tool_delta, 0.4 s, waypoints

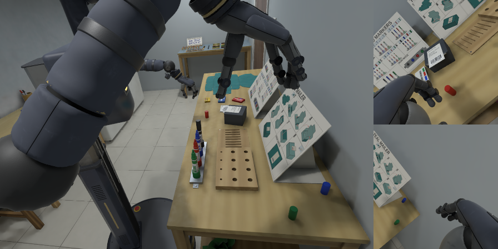R 99 138 333, 0 100 0, 98 0 19, 96, tips 15 -12 123, 21 106 124, 4 106 125, -13 107 122, -28 104 102. L -50 507 1174, 1 100 2, -97 1 25, 33, tips 15 -23 124, 24 -71 125, 6 -71 125, -10 -40 66, -21 -39 59. Base. Camera 657, -7 52 85, 99 13 0

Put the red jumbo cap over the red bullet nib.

R500500500 L489448531498502488501t500500500i500500500m500500500r500500500l500500500 B500500500
